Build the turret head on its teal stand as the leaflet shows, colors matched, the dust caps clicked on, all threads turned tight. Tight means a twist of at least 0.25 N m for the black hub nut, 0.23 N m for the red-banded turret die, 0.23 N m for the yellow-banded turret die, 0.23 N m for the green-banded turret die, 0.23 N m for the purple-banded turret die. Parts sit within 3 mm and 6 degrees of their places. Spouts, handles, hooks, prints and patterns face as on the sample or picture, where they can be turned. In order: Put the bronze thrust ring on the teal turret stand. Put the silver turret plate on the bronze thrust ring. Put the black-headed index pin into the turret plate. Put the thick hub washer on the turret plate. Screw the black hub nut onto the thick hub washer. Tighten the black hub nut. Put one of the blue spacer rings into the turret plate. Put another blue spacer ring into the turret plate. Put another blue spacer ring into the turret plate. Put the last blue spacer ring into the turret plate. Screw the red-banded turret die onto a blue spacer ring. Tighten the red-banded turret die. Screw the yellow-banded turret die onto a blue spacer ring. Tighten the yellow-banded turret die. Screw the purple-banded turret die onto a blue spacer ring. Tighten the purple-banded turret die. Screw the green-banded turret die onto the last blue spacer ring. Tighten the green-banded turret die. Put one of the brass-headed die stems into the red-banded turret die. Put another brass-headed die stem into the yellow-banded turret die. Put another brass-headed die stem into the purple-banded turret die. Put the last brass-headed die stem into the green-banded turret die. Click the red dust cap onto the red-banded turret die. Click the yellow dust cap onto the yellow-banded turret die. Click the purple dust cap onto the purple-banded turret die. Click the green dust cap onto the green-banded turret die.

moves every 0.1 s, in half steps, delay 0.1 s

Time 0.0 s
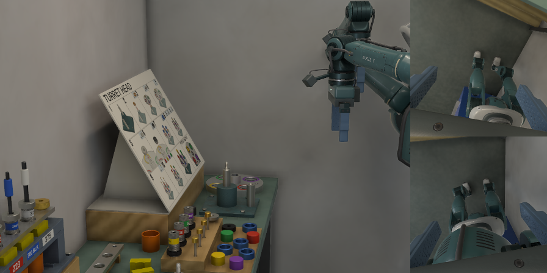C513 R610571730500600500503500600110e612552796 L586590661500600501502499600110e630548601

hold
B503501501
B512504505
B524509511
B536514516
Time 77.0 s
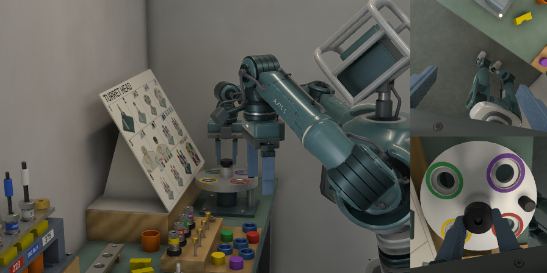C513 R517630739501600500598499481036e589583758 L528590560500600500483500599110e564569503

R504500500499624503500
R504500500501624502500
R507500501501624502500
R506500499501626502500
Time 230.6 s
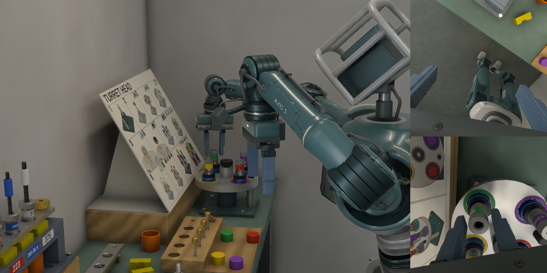C513 R508627753499600500596501526034e582585756 L528590560500600500483500599110e564570503

R500502500501392497482
R501500502500476500500
R500500500500566500500e502492499
R500500500498614501500
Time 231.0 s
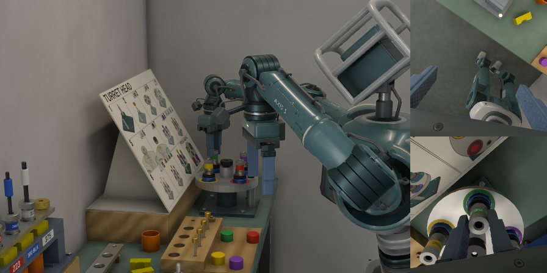C513 R508627753499600499563501577026e582585756 L528590560500600500483500599110e564570503

R500500500499624503500
R500500500499624503500
R500500500499624503500
R500500500499624503500e504492500
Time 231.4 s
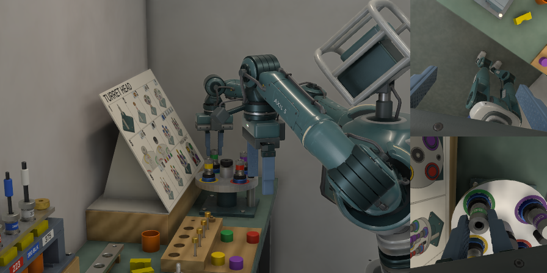C513 R508627753499600500600500504025e582584756 L528590560500600500483500599110e564570503

R500500500499626503500
R498500501500624504500
R498500501500624504500
R498500501502624503500
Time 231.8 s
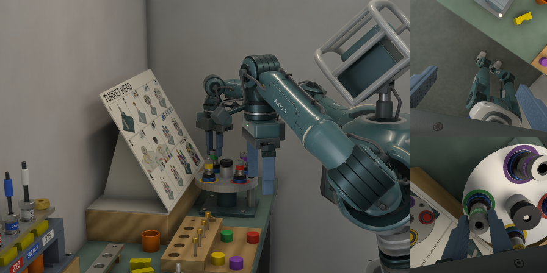C513 R508627753500600501565500424025e582583756 L528590560500600500483500599110e564570503

R498500501501624502500
R498500501501624502500e499492498
R499500503501626502500
R499500503503624501500
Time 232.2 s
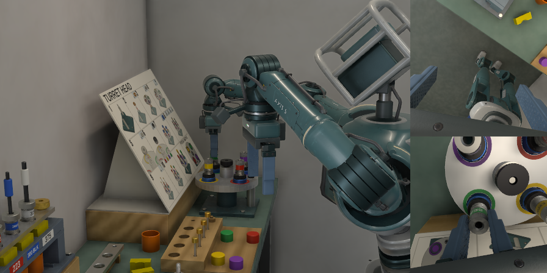C513 R508627753501600500482500402025e582583756 L528590560500600500483500599110e564570504

R499498503503624501500
R499498503501624502500
R499498503501626502500
R499498503501624502500e504492500
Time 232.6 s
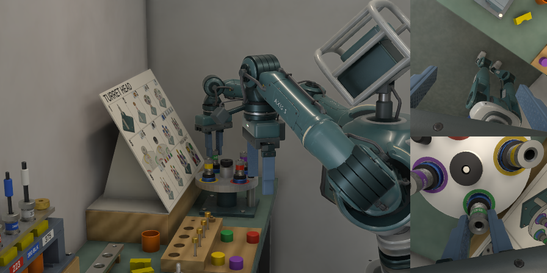C513 R508627753501600500412501453025e581583755 L528590560500600500483500599110e564570504

R499498503501626502500
R500498504500626500500
R500498504500624500500
R502498503500624500500
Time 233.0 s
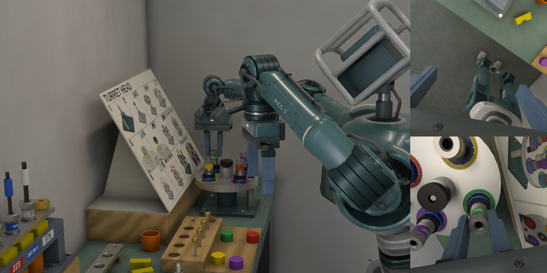C513 R508627753501600499408502539025e582582755 L528590560500600500483500599110e564570504

R502498503500616500500e504492500
R502498503500576500500
R501498502500530500500
hold
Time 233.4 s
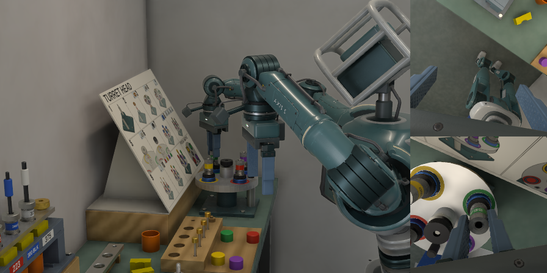C513 R508627753501600499460502592025e582581755 L528590560500600500483500599110e564570503

hold
R502498503500450500510
R502498503500400500508
R503500501500378500500
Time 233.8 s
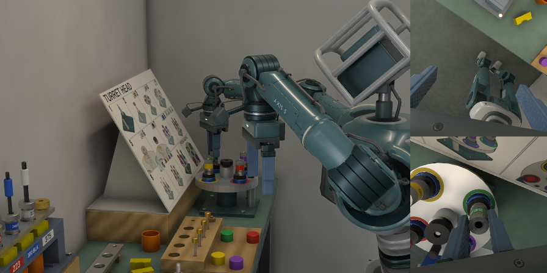C513 R508627753501600499451501587029e582581755 L528590560500600500483500599110e564570504

R502500499502376499500
R500500500502376499500
R500500500502376499500e497498499
R500500500500376500500
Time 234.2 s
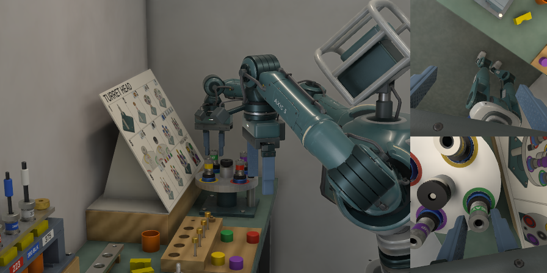C513 R508627753501600500401501517033e582583755 L528590560500600500483500599110e564570504

R500500500500376500500
R500500500502376499500
R498500501502376499500
R500500500501374497500e500500500
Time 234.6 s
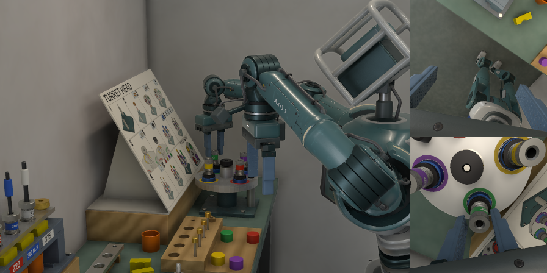C513 R508627753501600501425501434033e582583756 L528590560500600500483500599110e564570503

R500502500501378497500
R500500500500376500500
R500500500500376500500
R500498500500374500500e503496501
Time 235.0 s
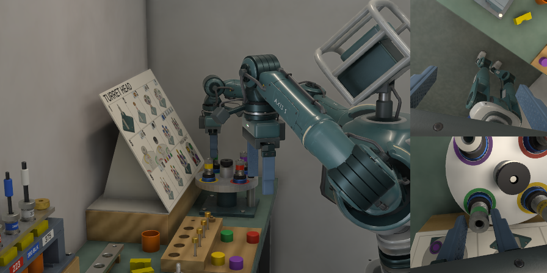C513 R508627753500600501504501400033e582584756 L528590560500600500483500599110e564570503

R500500500502376499500
R497500499502376499500
R499502498501376497500
R500500500499374498500
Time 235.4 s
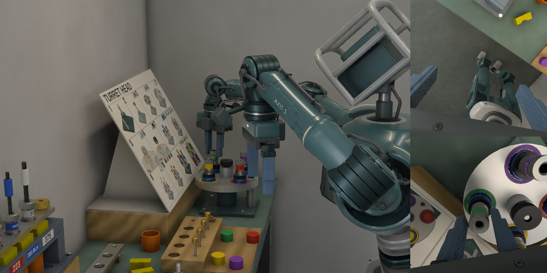C513 R508627753499600501581502441033e582584756 L528590560500600500483500599110e564570503

R500500500500374500500
R500500500500376500500e500498500
R500500500502376499500
R500498500502376499500
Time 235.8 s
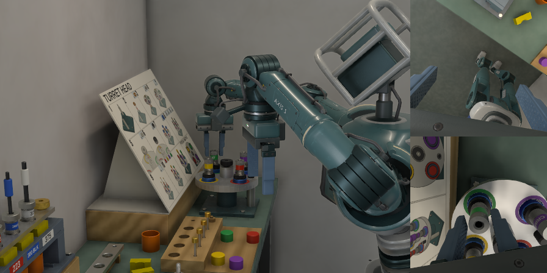C513 R508627753499600500596502526033e582585756 L528590560500600500483500599110e564570504

R500500500502392499483
R500500500500474500500
R500500500500562500500
R500500500498610501500e500494500
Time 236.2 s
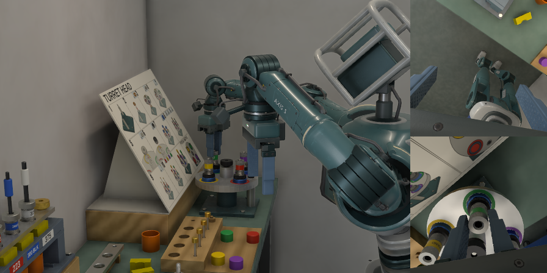C513 R508627753499600499563501578026e582585756 L528590560500600500483500599110e564570504

R500500500498620501500
R500500500498618501500
R500500500499620503500
R500500500499620503500
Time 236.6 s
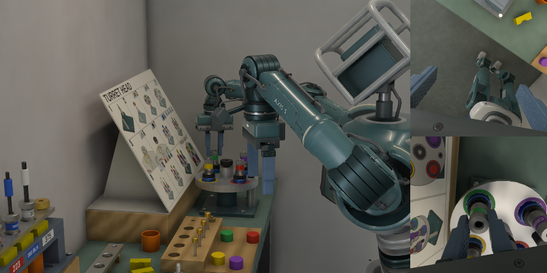C513 R508627753499600500600501508026e582584756 L528590560500600500483500599110e564570503

R498500501499618503500e502492499
R498500501499618503500
R498500501500620504500
R498500501500620504500
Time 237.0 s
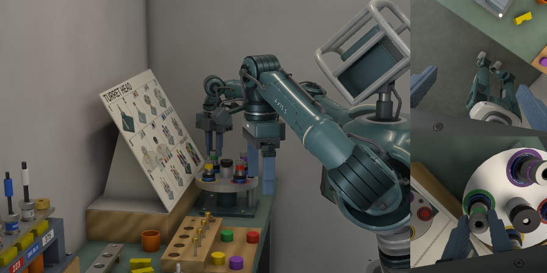C513 R508627753500600501571500430026e582583756 L529590560500600500483500599110e564570503

R498500501502618503500
R499500503501620502500e502492499
R499500503501620502500
R499500503501618502500
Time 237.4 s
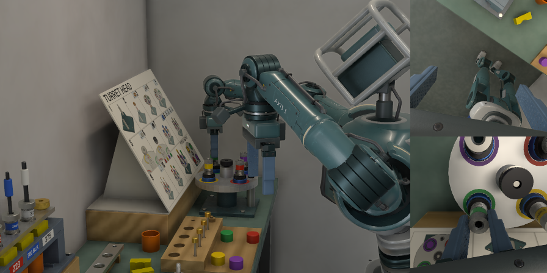C513 R508627753501600500493500400026e582583756 L528590560500600500483500599110e564570503

R499500503501618502500
R499500503501620502500
R499500503501620502500
R499500503501618502500e502492499
